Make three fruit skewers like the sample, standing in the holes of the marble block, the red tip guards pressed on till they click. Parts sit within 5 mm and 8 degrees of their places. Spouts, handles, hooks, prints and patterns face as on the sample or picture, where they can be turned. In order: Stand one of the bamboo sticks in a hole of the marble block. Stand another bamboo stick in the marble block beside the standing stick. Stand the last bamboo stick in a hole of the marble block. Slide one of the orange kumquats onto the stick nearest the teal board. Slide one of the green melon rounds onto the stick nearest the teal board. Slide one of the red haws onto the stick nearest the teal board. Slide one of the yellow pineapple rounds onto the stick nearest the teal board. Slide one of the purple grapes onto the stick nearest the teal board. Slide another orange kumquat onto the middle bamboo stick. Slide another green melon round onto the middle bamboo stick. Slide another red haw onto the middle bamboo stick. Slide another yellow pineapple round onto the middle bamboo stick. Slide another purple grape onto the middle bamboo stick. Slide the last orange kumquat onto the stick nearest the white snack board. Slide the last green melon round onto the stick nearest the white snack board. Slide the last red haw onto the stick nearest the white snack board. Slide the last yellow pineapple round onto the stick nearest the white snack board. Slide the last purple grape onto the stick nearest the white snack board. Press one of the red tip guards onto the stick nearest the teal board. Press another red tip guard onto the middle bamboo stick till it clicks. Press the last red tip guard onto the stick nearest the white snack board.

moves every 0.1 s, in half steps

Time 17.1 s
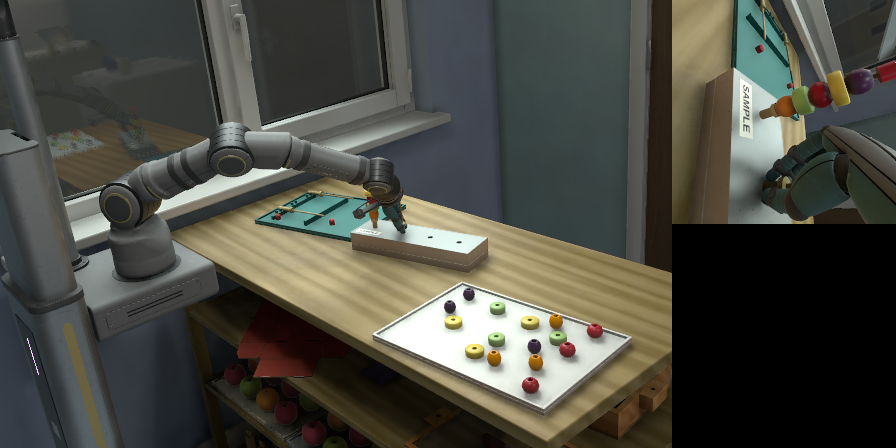C522 R517672664534594510493492599005t513528604i520545606m505546606e435601618

Rt500499500m500501500
Rt500498500i500502500m500502500
R501498503t500497500i500502500m500503499
R501494503t500497500i500503500m500503500
R499482502t500492500i499511500m500510500
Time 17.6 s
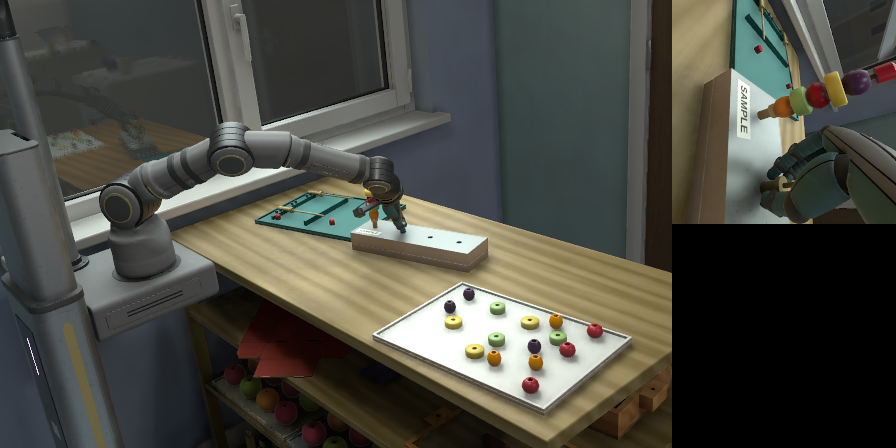C522 R517671665534594510493492599012t513524604i520548606m505550606e435601618

R498466499t500491500i500511499m500511500
R496442500t500494500i500510499
R494418499t500499500
R491396500
R491382500t500501500
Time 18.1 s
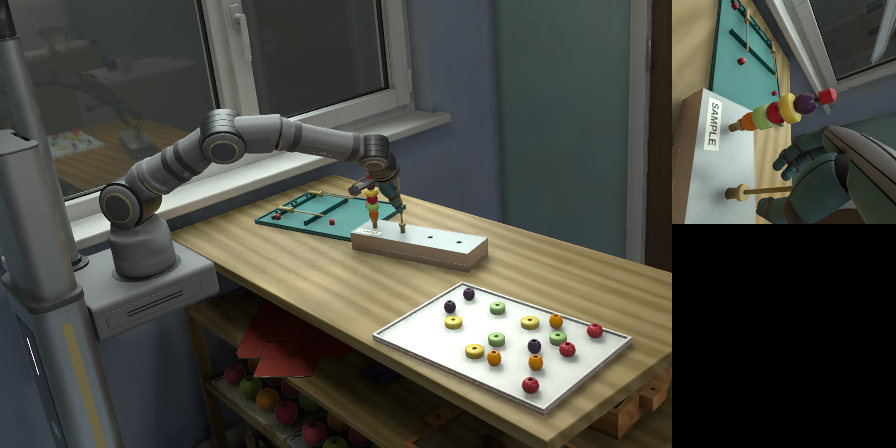C522 R516656664534594510493492599029t513518604i520560605m505560606e432594618

R491376500
R493372501
R495372502
R497372501
R499382502
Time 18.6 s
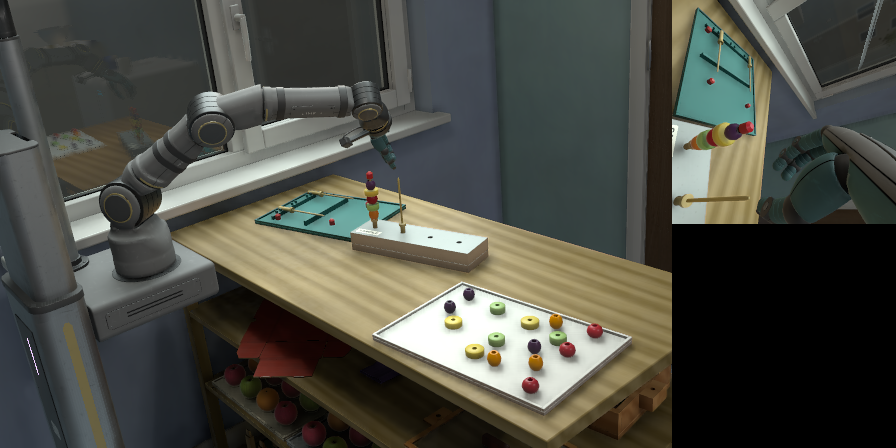C522 R515629664534594510493492599029t513518604i520560605m505560606e427586621

R500396500
R500418500
R500440500
R500466500
hold
